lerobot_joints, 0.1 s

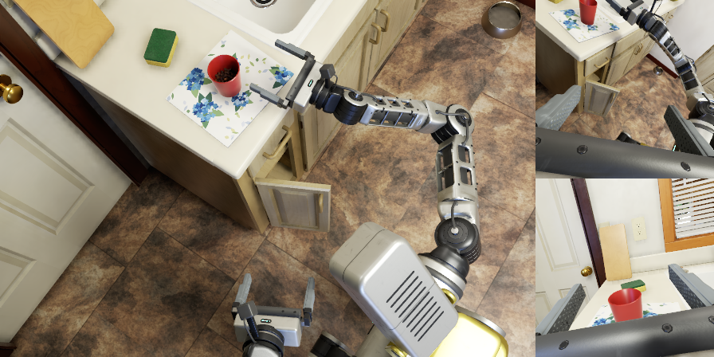R joints 69 62 -43 107 24 -39 -130, 604 -308 1084, 98 10 15, 10 -99 4, 110. L joints 116 50 -46 111 -58 82 28, 299 89 1155, 35 -76 -55, -87 -48 12, 110. Torso joints 199. Camera 144 170 2225, 25 -21 -94, -82 -56 -10
{"right_j1.pos": 68.9, "right_j2.pos": 62.0, "right_j3.pos": -43.1, "right_j4.pos": 107.4, "right_j5.pos": 24.1, "right_j6.pos": -39.0, "right_j7.pos": -129.8, "right_grip.pos": 100, "left_j1.pos": 116.3, "left_j2.pos": 49.9, "left_j3.pos": -45.8, "left_j4.pos": 111.4, "left_j5.pos": -58.4, "left_j6.pos": 81.9, "left_j7.pos": 27.6, "left_grip.pos": 100, "t1.pos": 199.4}

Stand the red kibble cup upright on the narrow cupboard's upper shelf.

{"right_j1.pos": 75.7, "right_j2.pos": 57.1, "right_j3.pos": -47.4, "right_j4.pos": 103.6, "right_j5.pos": 30.7, "right_j6.pos": -49.6, "right_j7.pos": -135.0, "right_grip.pos": 100, "left_j1.pos": 116.2, "left_j2.pos": 49.9, "left_j3.pos": -45.8, "left_j4.pos": 111.4, "left_j5.pos": -58.4, "left_j6.pos": 81.9, "left_j7.pos": 27.6, "left_grip.pos": 100, "t1.pos": 199.4}
